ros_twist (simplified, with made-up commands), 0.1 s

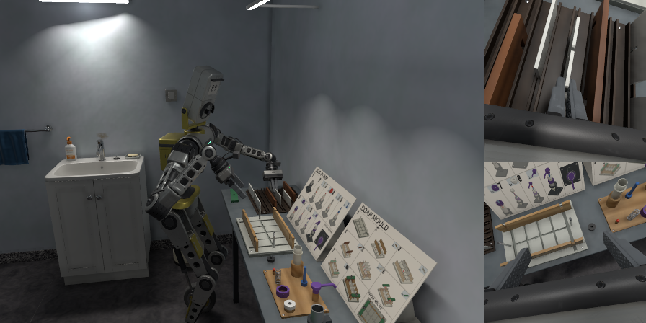R 342 -365 1079, 62 14 -77, 23 -97 0, 110. L 436 227 850, 22 -63 -74, -94 -34 0, 4. Base. Camera 572 -1724 1620, -16 94 -29, 99 17 0

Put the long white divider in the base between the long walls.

right_twist: {linear: {x: 0.000, y: 0.000, z: 0.000}, angular: {x: 0.00, y: 0.00, z: 0.00}}
right_gripper: {position: 0.110}
left_twist: {linear: {x: 0.001, y: 0.000, z: 0.109}, angular: {x: 0.00, y: 0.00, z: 0.00}}
left_gripper: {position: 0.000}
cmd_vel: {linear: {x: 0.000, y: 0.000}, angular: {z: 0.00}}
